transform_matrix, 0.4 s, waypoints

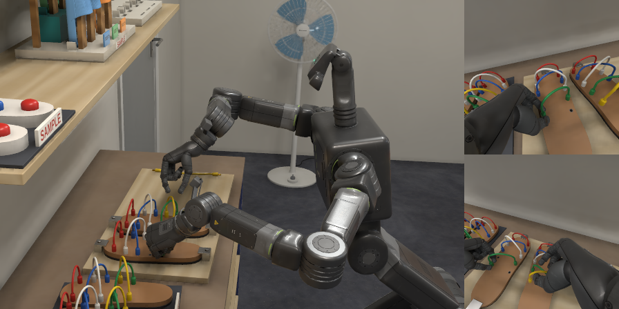R 523 88 152, 7 46 -88, 99 -15 0, 9, tips 15 30 124, 15 64 126, 6 43 74, -10 40 66, -21 39 60. L 548 253 56, -1 -46 -89, -100 1 1, 2, tips 16 -35 124, 16 -60 126, 7 -45 63, -11 -43 56, -22 -42 51. Base. Camera 469 1746 911, -6 -93 -37, -100 5 3
right matrix: 0.134 0.989 0.066 0.523 0.873 -0.149 0.465 0.088 0.469 -0.004 -0.883 0.152; gripper: 0.009; thumb: 0.015 0.030 0.124; index: 0.015 0.064 0.126; middle: 0.006 0.043 0.074; ring: -0.010 0.040 0.066; little: -0.021 0.039 0.060
left matrix: -0.003 -1.000 -0.014 0.548 -0.887 0.009 -0.461 0.253 0.461 0.011 -0.887 0.056; gripper: 0.002; thumb: 0.016 -0.035 0.124; index: 0.016 -0.060 0.126; middle: 0.007 -0.045 0.063; ring: -0.011 -0.043 0.056; little: -0.022 -0.042 0.051
base: 0.000 0.000 0.000

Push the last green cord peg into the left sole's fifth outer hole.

right matrix: 0.134 0.989 0.066 0.523 0.873 -0.150 0.464 0.088 0.469 -0.005 -0.883 0.152
left matrix: -0.003 -1.000 -0.014 0.548 -0.887 0.009 -0.461 0.253 0.461 0.011 -0.887 0.055; gripper: 0.005; thumb: 0.016 -0.034 0.124; index: 0.016 -0.062 0.125; little: -0.021 -0.041 0.052
